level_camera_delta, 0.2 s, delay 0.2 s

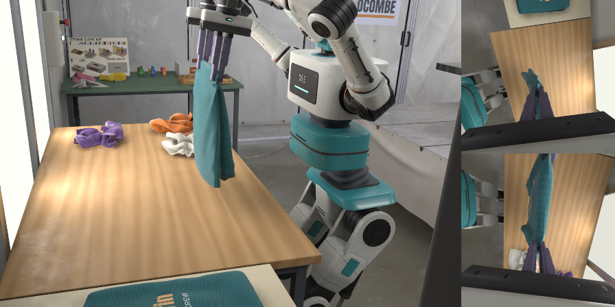R -83 216 1406, -13 99 -2, -97 -13 -22, 7. L -32 215 1209, -16 99 -4, -96 -16 -21, 7. Base. Camera 606, 1 34 94, 100 -3 0

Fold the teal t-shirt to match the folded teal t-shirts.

R501496500500500500498 L501497500500500500498
